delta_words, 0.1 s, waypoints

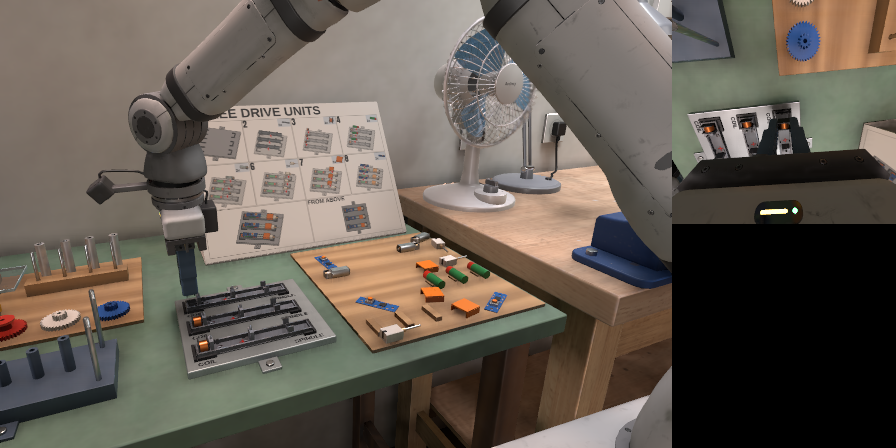R -207 279 555, -4 100 9, -40 -10 91, 17. Camera 1172, 0 33 94, 100 0 0

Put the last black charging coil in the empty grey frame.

R down 6 close 17
